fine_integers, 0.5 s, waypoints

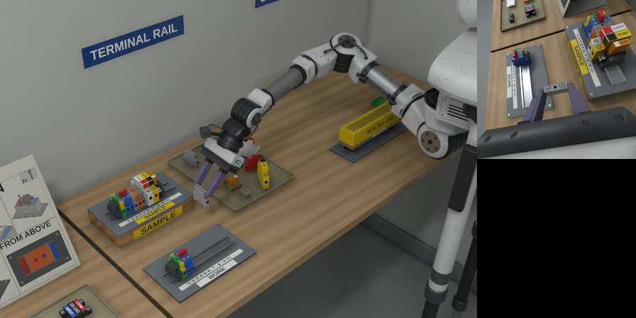R 676 449 982, 12 64 -76, 98 -18 0, 41. Base. Camera -218 1382 1975, 52 -63 -57, -77 -64 0
67625,44940,98171,-19933,-16590,-7375,4121,0,0,0

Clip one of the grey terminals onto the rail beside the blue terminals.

59429,56590,94604,-19525,-16920,-7221,3124,-3,13,1
